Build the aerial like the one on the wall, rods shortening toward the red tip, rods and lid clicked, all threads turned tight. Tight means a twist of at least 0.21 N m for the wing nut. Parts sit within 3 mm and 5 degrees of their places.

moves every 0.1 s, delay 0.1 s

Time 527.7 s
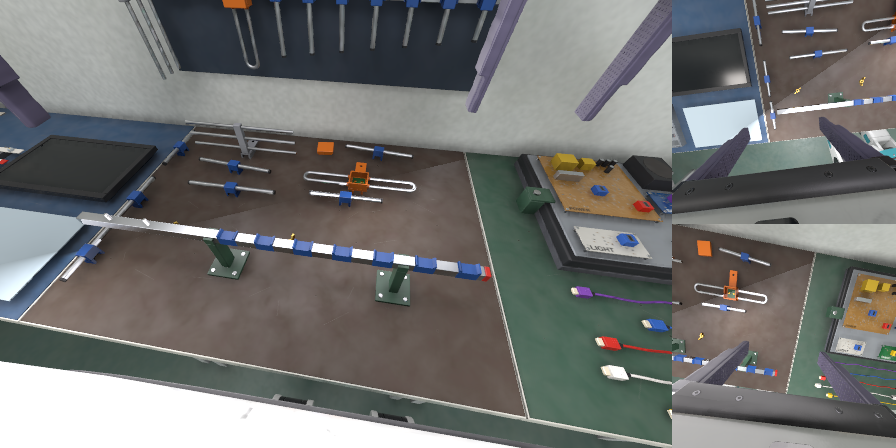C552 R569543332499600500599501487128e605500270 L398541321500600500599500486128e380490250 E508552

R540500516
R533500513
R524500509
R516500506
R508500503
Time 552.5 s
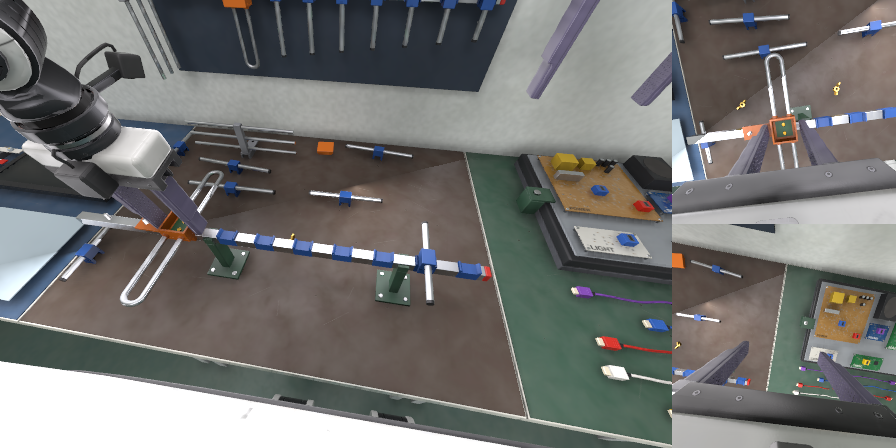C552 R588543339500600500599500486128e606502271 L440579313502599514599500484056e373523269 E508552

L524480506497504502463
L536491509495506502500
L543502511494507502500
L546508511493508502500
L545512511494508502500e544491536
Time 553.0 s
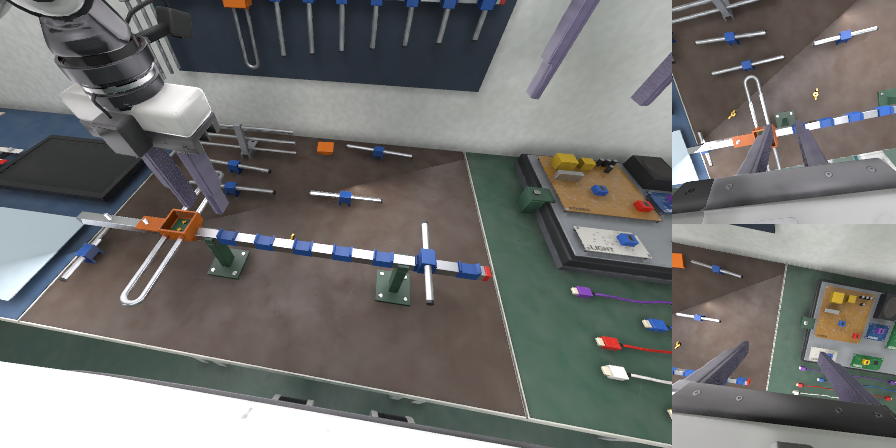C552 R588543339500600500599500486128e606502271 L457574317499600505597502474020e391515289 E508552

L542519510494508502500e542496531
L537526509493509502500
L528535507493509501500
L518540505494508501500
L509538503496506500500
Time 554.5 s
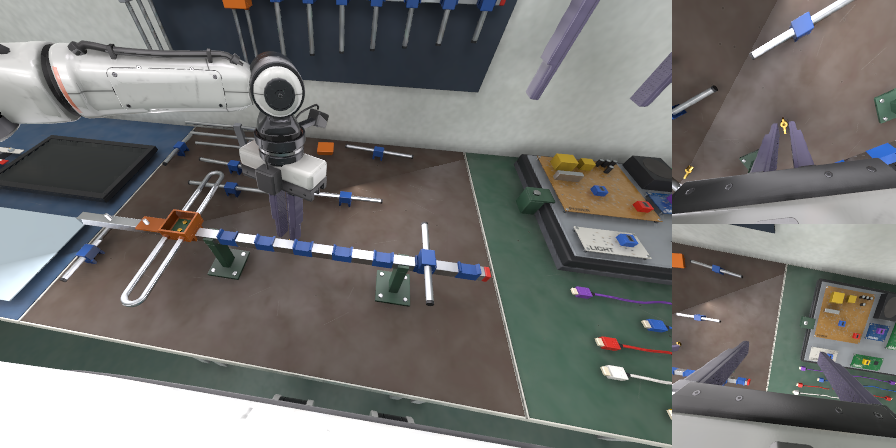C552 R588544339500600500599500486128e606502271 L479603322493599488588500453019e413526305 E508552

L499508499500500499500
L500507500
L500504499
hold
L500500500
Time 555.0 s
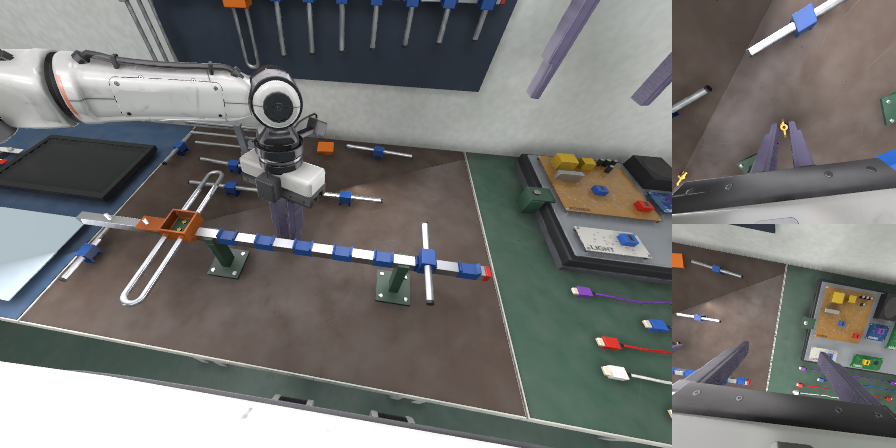C552 R588543339500600500599500486128e606502271 L478606321494599488588499453019e412526305 E508552

L500500500500500500481
hold
L500500500
hold
hold
hold
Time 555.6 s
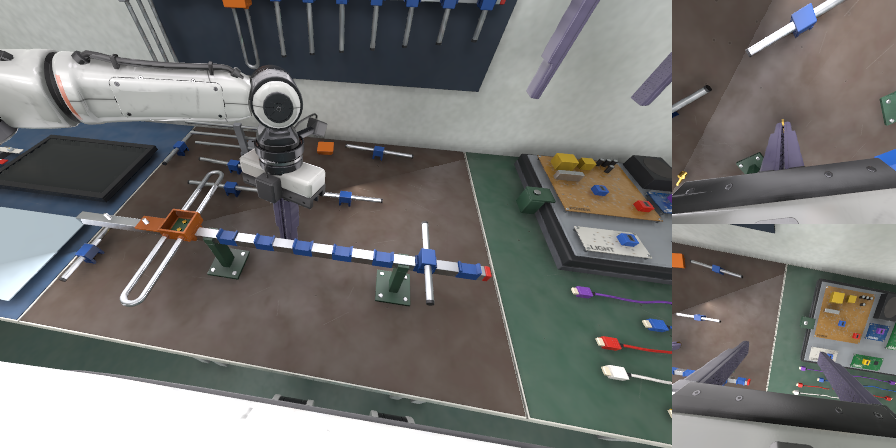C552 R588543339500600500599500486128e606502271 L478606322494599488588499453003e412526305 E508552

L500489500
L499477500
L498465500500498500500
L496458499500496500500
L488456499500494501500
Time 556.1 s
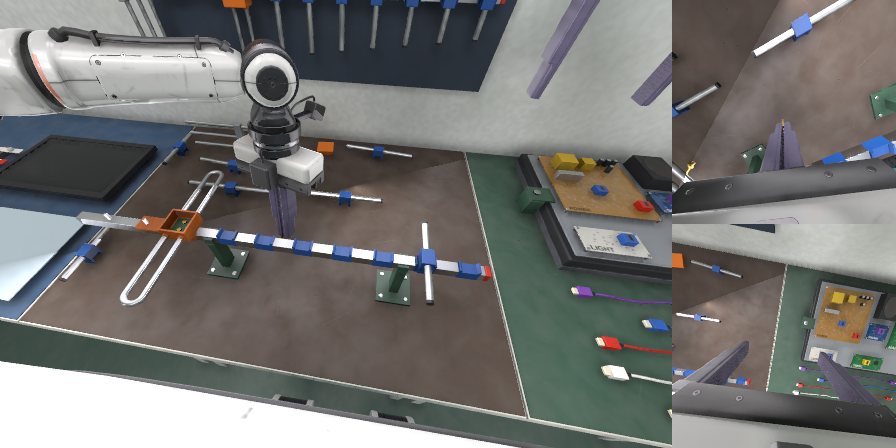C552 R588543339500600500599500486128e606502271 L478594322495599488589499455003e410521303 E508552

L480457498500493501500e484481488
L470463497500493500500e476484483
L462471496499494500500e471490480
L456481495499494500500
L453488494499493501500
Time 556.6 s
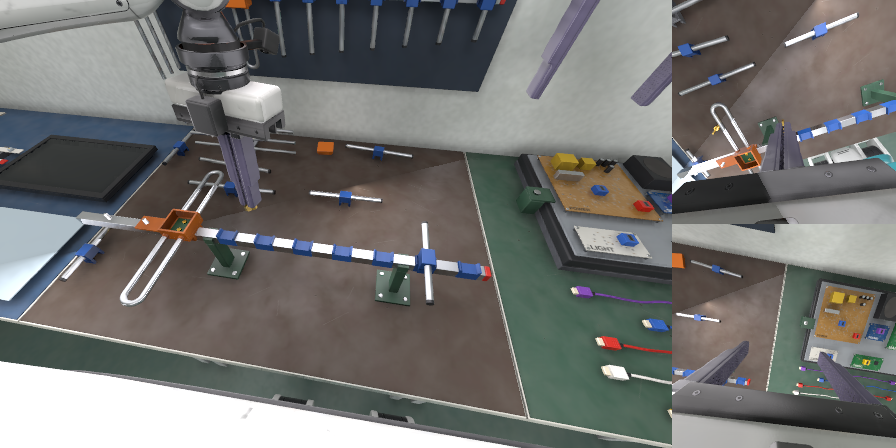C552 R588543339500600500599500486128e606502271 L462574320496599487594499466003e396514293 E508552

L451493495500493501500
L451495495500494501500
L451497495499494501500
L453498495499493501500e475507471
L460502495500494501500
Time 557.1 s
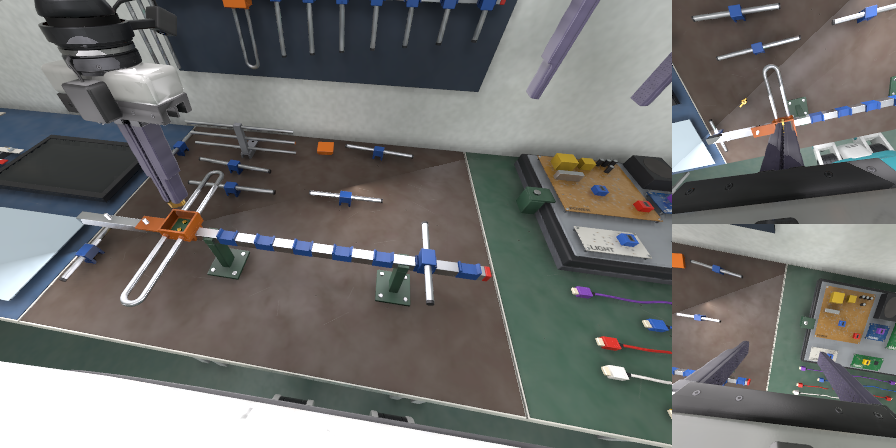C552 R588543339500600500599500486128e606502271 L435571317498599486598499479003e379519277 E508552

L469507495500496501500
L481511496
L492512498
L498508499
hold
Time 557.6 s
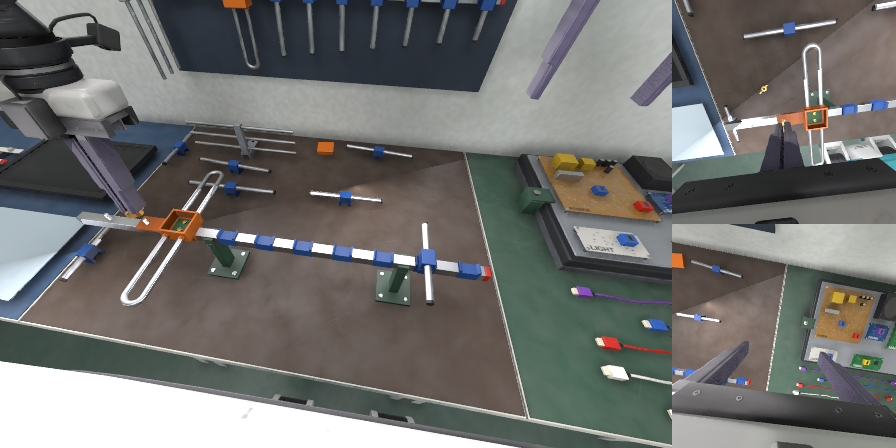C552 R588544339500600500599500486128e606502271 L423575315498599486599500484003e374523271 E508552

hold
hold
L501503500
L501507500501500500500
L500507500
L500505500
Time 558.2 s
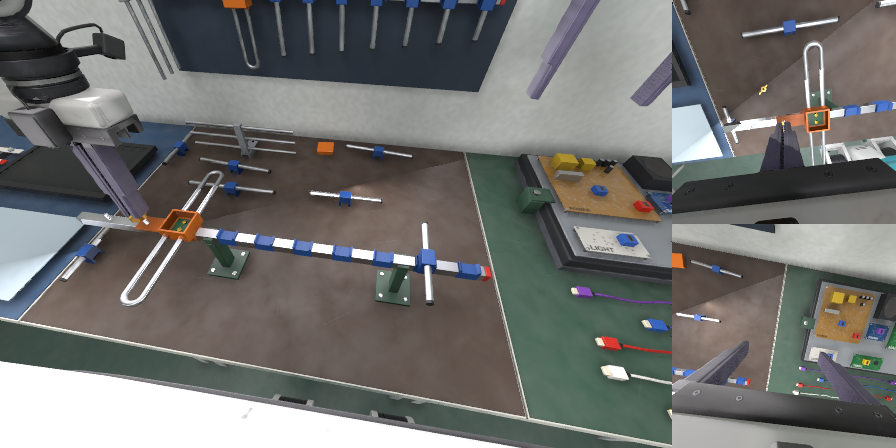C552 R588544339500600500599500486128e606502271 L424578315498599487599500484003e374524270 E508552

L500505500
L500505500
hold
hold
L500503500500500500527
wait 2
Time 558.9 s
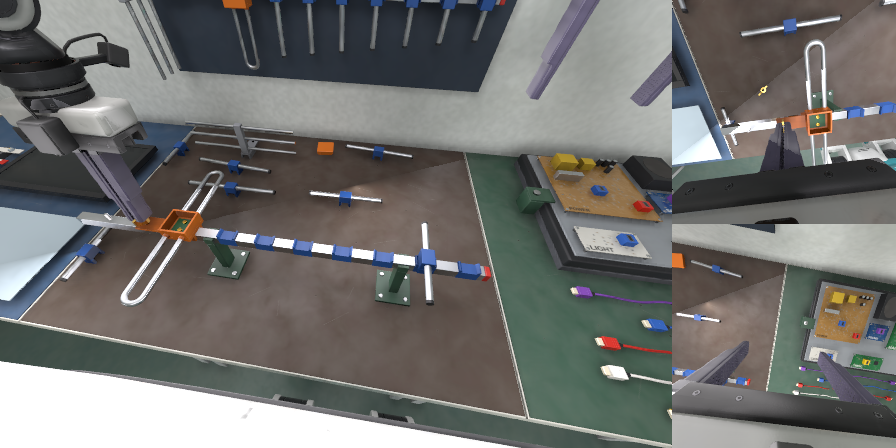C552 R588544339500600500599500486128e606502271 L424579315497599487599500484003e374524271 E508552

hold
hold
hold
hold
hold
L500495500501498500500
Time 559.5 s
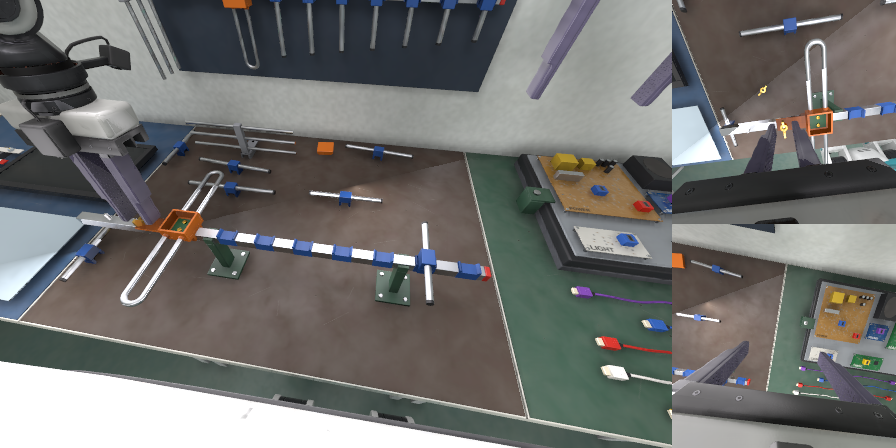C552 R588543339500600500599500486128e606502271 L424580315497599487599500484030e374525270 E508552

L500491500503495500500
L500493500505493499500
L500496501507491499500
L500497501507489499500
L500498500506487500500
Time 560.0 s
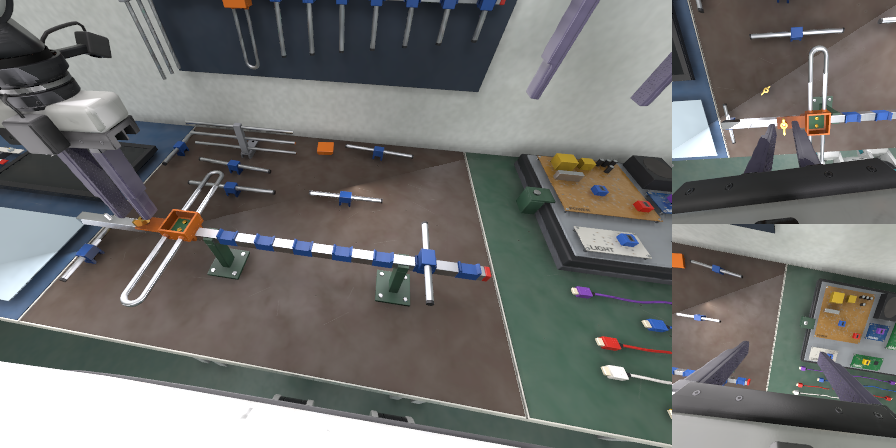C552 R588543339500600500599500486128e606502271 L424577315500600495600500497030e371525266 E508552

L500500500504475500500
L500500500502462500500
L500500500500457500500
L500500500500456500500e500496499
L500501500500455500500
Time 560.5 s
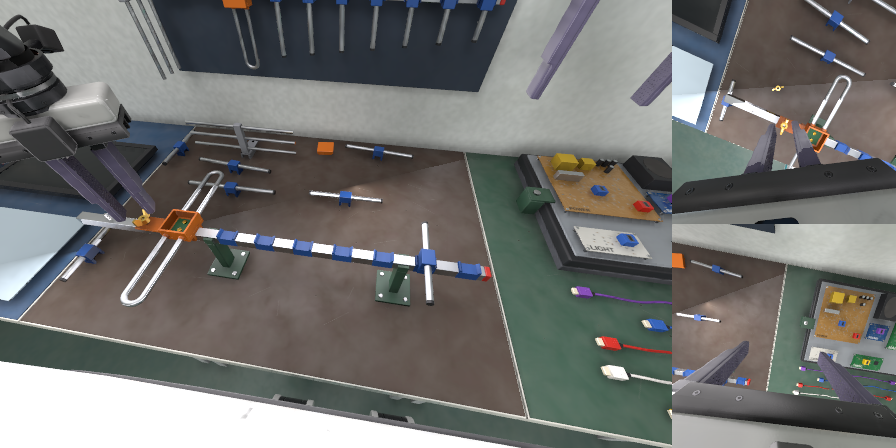C552 R588544339500600500599500486128e606502271 L424576315500600500584500555030e370525264 E508552

L500500500500455500500
L500500500500455499500
L499500502500458499500
L490501511500475500500
L483503520500492500500
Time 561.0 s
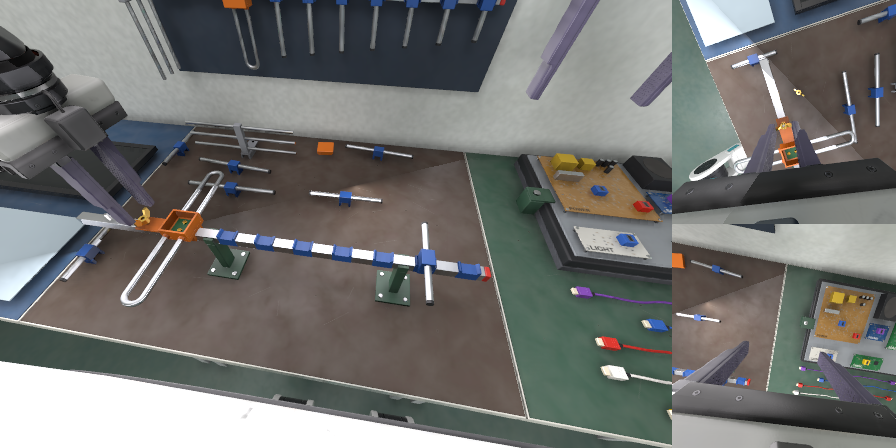C552 R588544339500600500599500486128e606502271 L423577316500600500519500598030e371526264 E508552

L487508515
L496511506
L505508506
L511503510
L515501508
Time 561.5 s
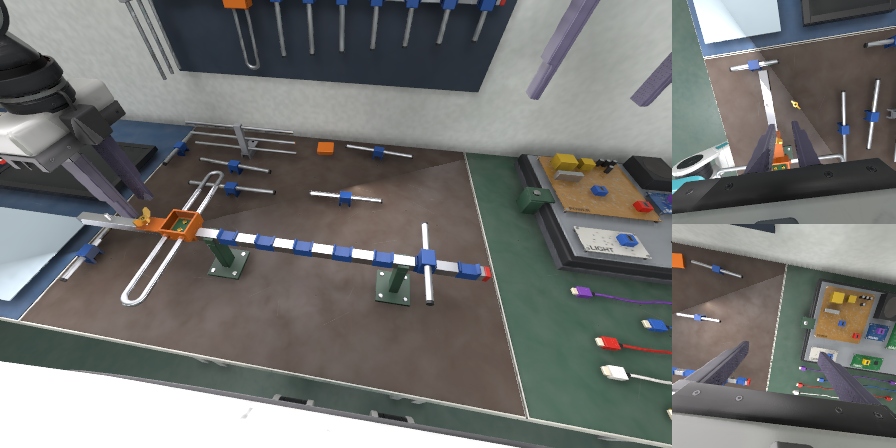C552 R588544339500600500599500486128e606502271 L421580323500600500516500599030e372526267 E508552

L517500501e506492509
L518500497500500500500
L518499495
L512500490
L504500486
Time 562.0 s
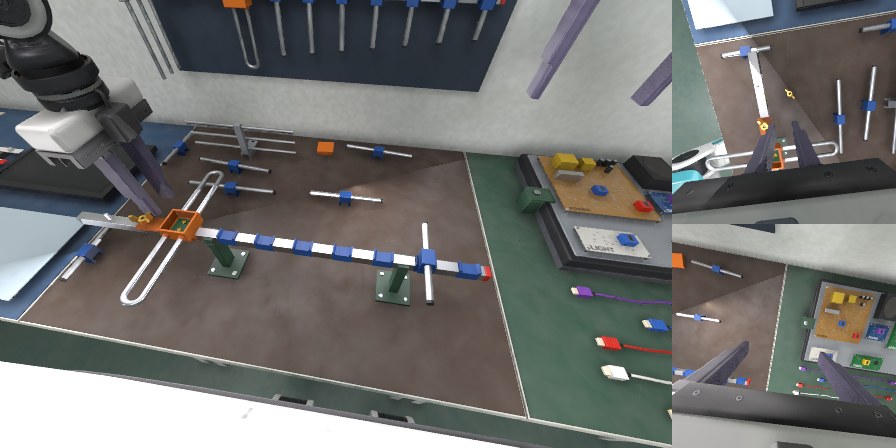C552 R588543339500600500599500486128e606502271 L429580322500600500516500599030e374523271 E508552

L497500484
L493500484
L486500491
L481500499
L480500503
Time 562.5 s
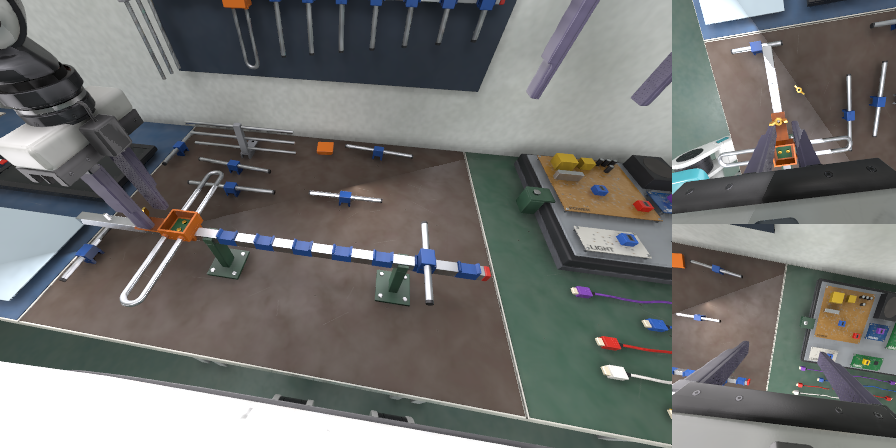C552 R588543339500600500599500486128e606502271 L426580316500600500516500599030e371526265 E508552

L482500506
L489501511
L496501515
L504500516
L509500515
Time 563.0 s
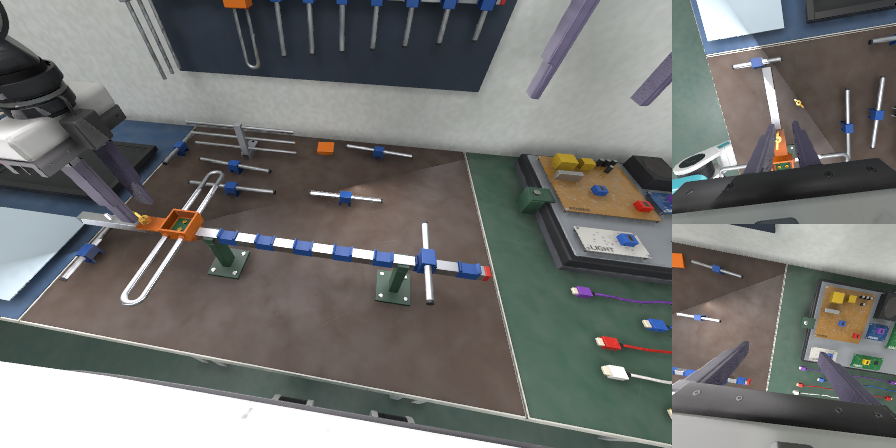C552 R588543339500600500599500486128e606502271 L420580321500600499516501599030e371526266 E508552

L514500508
L517500501
L519500497
L518500494
L511500489
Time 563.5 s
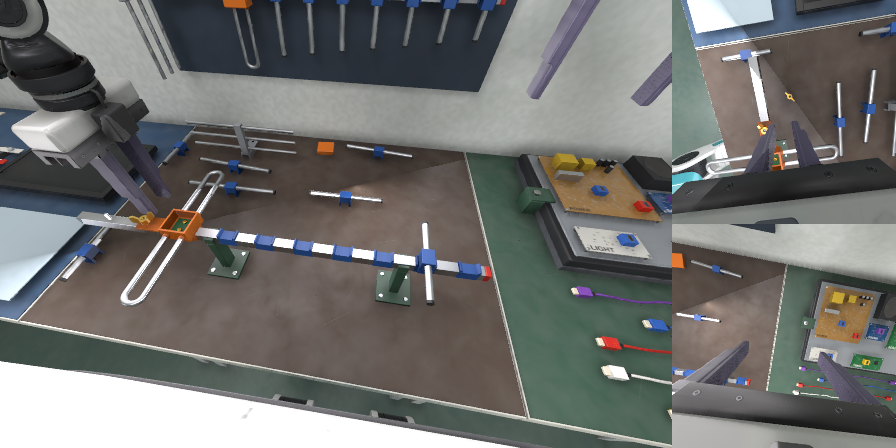C552 R588543339500600500599500486128e606502271 L428581323500600500516500599030e374524271 E508552

L504500485
L501500489
hold
hold
hold
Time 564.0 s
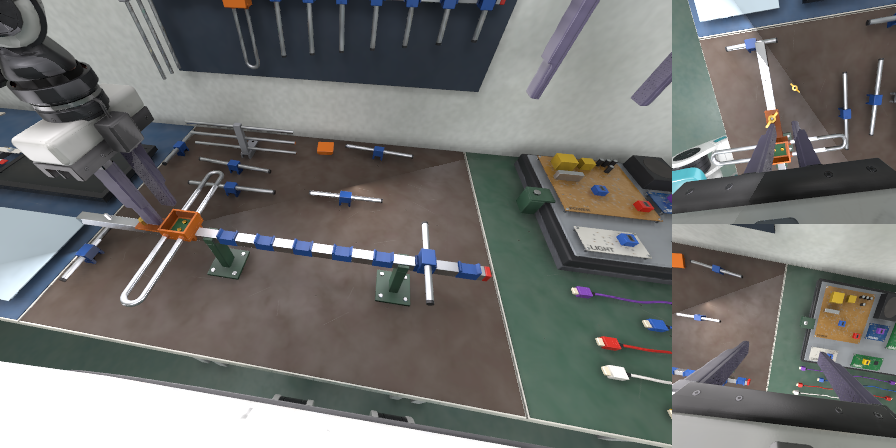C552 R588543339500600500599500486128e606502271 L430581318500600500516500599030e373524270 E508552

L494500495
L489500491
L485500493
L481500500
L480500504
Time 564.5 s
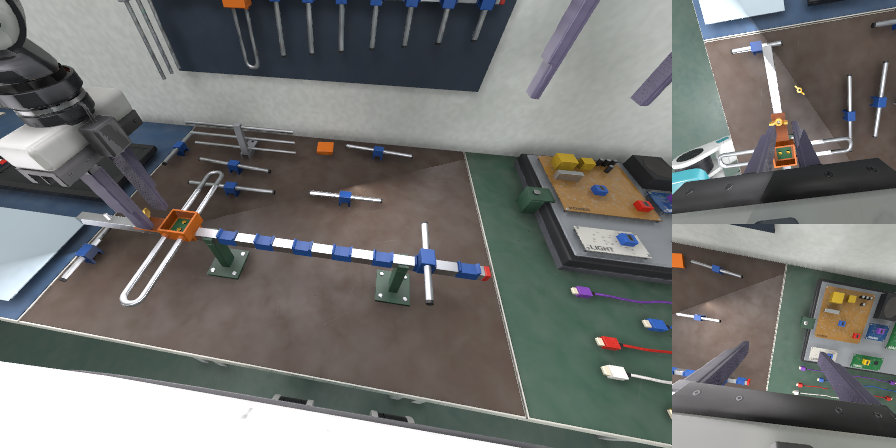C552 R588543339500600500599500486128e606502271 L424581316500600500516500599030e371526265 E508552

L482500507
L490500511
L498500516e504494508
L505500516e506490511
L510500514e507493513
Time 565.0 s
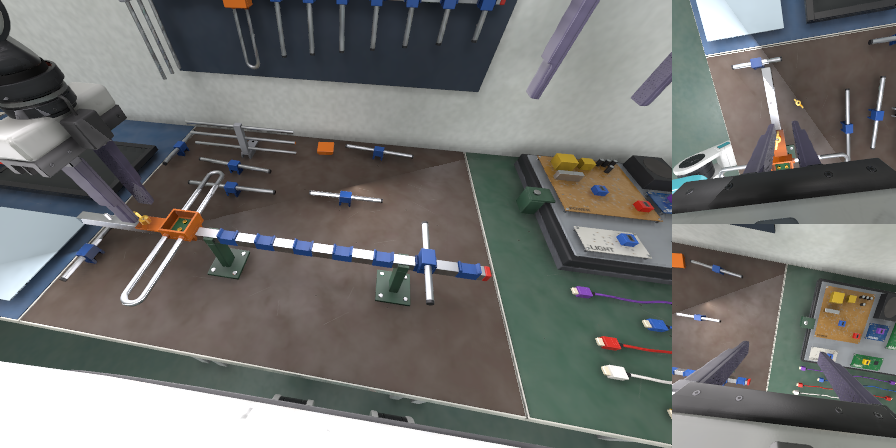C552 R588543339500600500599500486128e606502271 L420581321500600499516501599030e372525267 E508552

L516500506
L518500499
L519500496
L517500493
L509500488
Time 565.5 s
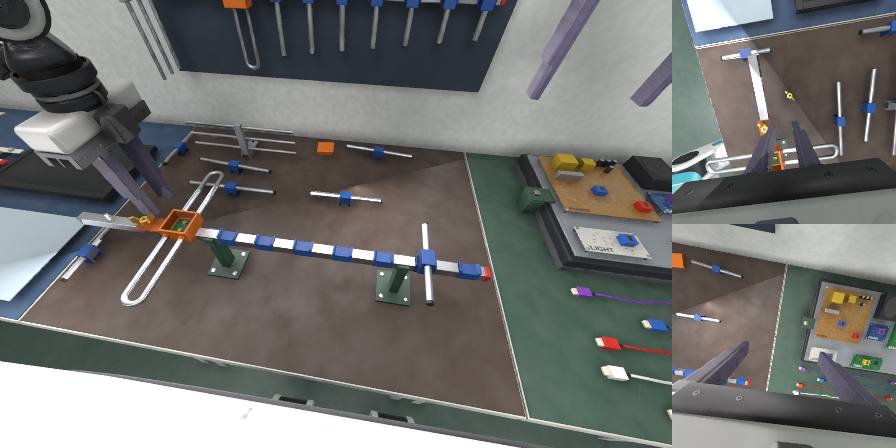C552 R588544339500600500599500486128e606502271 L428581323499600500516500599030e374523271 E508552

L501500484
L494501485
L489501487
L483500494
L480500501
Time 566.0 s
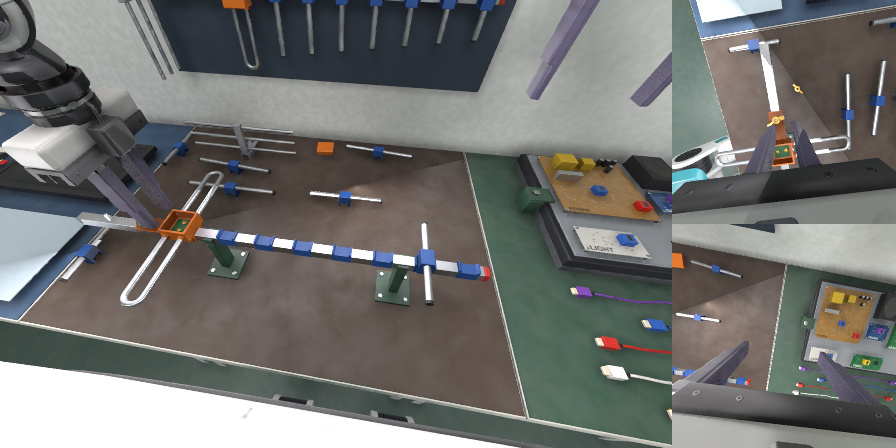C552 R588544339500600500599500486128e606502271 L427581316500600500516500599029e371526266 E508552

L480500505
L484500508
L492500512
L499501516
L506500516
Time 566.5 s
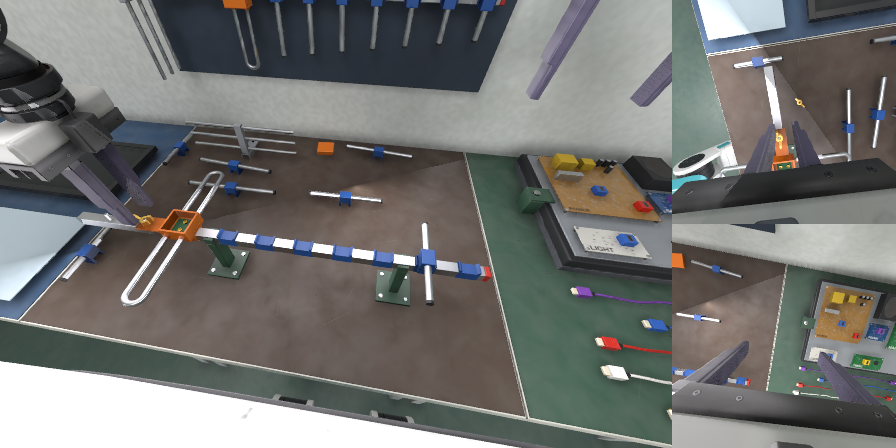C552 R588544339500600500599500486128e606502271 L420581320500600499516501599030e371526266 E508552

L512500513
L516500505
L517500499e505492507
L518500495e504495506
L516500491e502498503
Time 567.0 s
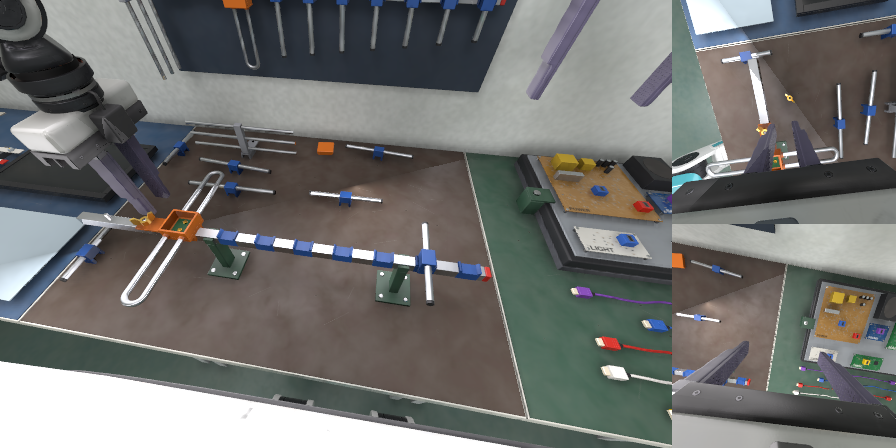C552 R588544339500600500599500486128e606502271 L426581323500600500516500599030e374523271 E508552

L508501486
L500500484
L493500485
L487500489
L482500496
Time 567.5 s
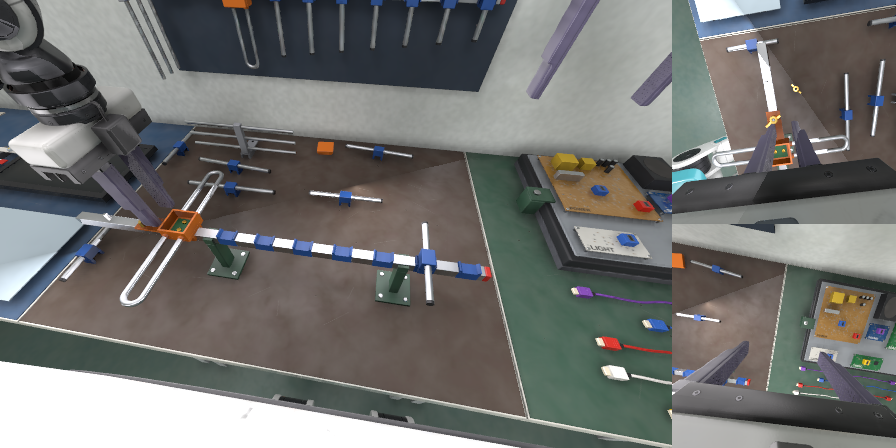C552 R588543339500600500599500486128e606502271 L428581317500600500516500599030e371525266 E508552

L480500502
L481500506
L487500507
L501498498
L512496490
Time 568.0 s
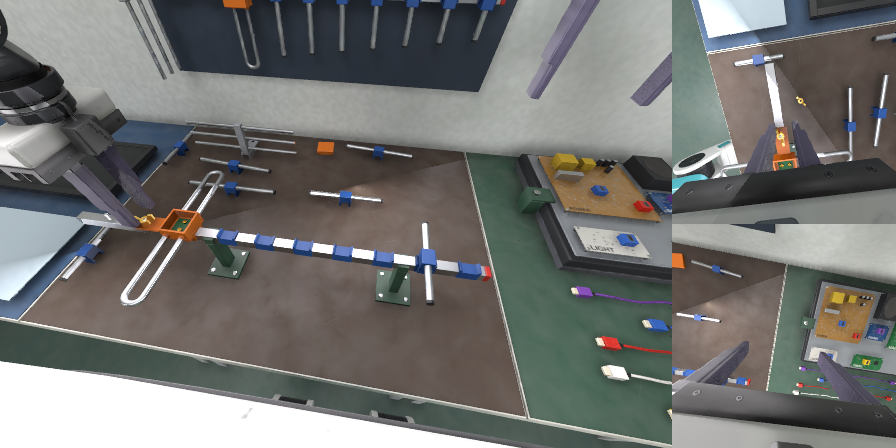C552 R588543339500600500599500486128e606502271 L420581318500600500516500599030e370527263 E508552

L511497491
hold
hold
hold
L500500500500500500470
hold
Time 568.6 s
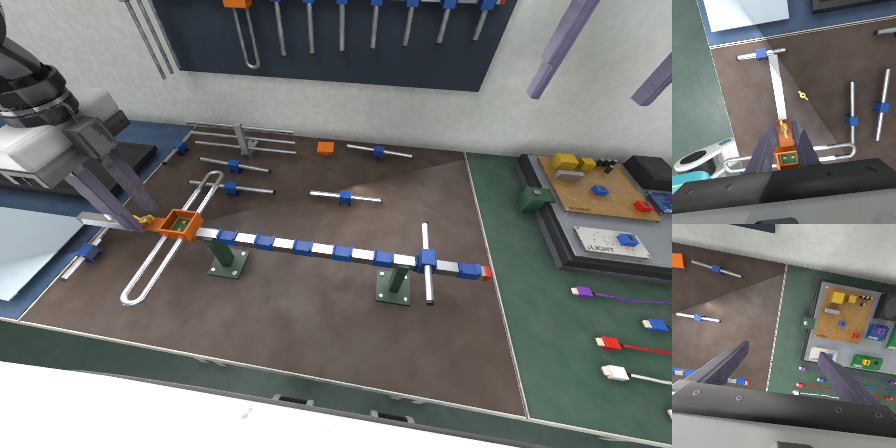C552 R588543339500600500599500486128e606502271 L424580315500600500516500599030e370526264 E508552

hold
hold
hold
hold
L500500500500503500500
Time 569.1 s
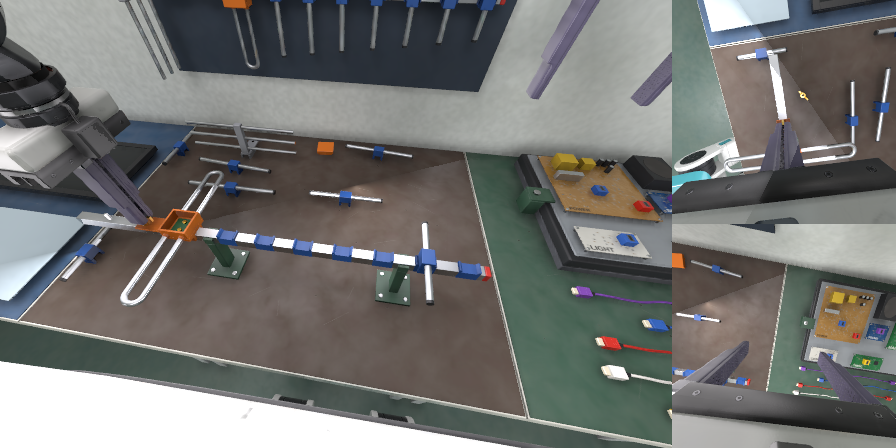C552 R588543339500600500599500486128e606502271 L423580315500600500516500599003e370526264 E508552

L500500500500522500500
L500500500500543500500
L500500500500552500500
L500500500500553500500e500498499
L500500500500553500500
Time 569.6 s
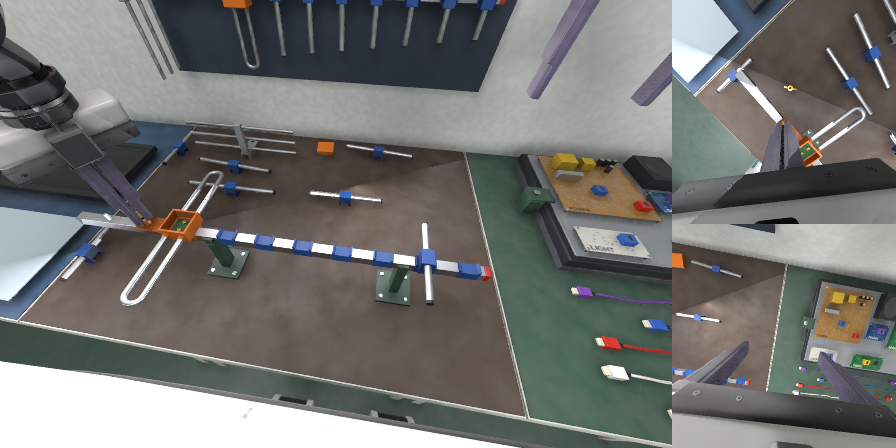C552 R588543339500600500599500486128e606502271 L423580315500600500578500562003e370526264 E508552

L500500500500554500500
L500500500500554500500
L500500500500553500500
L500500500500553500500
L500500500500550500500e500496499
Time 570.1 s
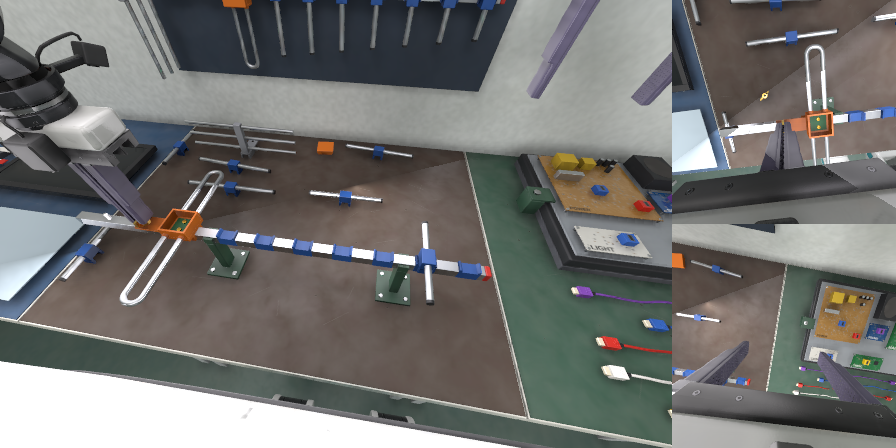C552 R588543339500600500599500486128e606502271 L424580315500600500594500467003e370527264 E508552

L500500500500532500500
L500500500500513500500
hold
hold
L500500500500503500516
hold
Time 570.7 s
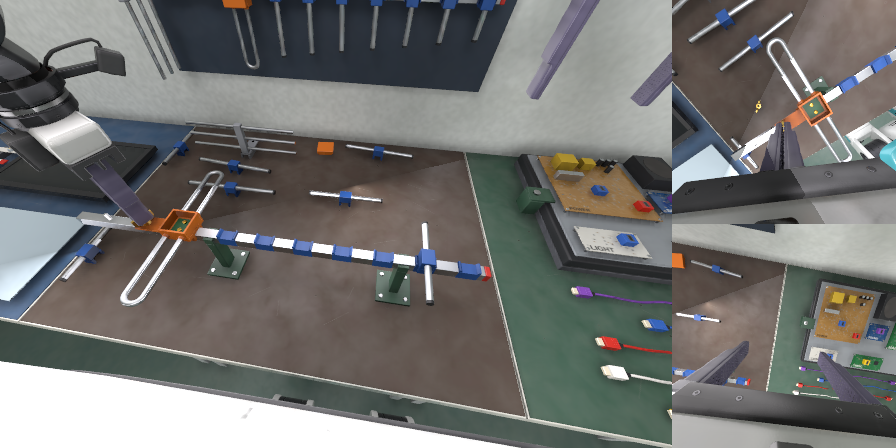C552 R588544339500600500599500486128e606502271 L424580315501600500582499443003e370526263 E508552

hold
hold
hold
hold
hold
hold
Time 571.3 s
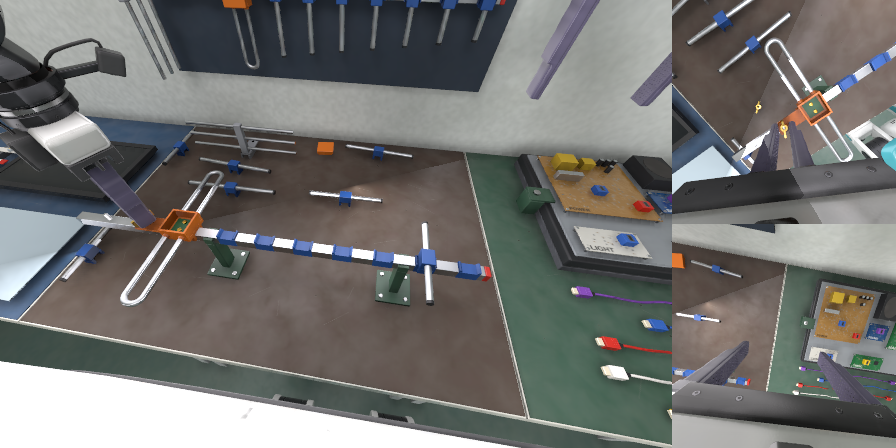C552 R588543339500600500599500486128e606502271 L424580315501600500581499441019e370526264 E508552

L500492500
L500486500500503500500
L500490500500520500500
L500497500500539500500
L499500500500547501500
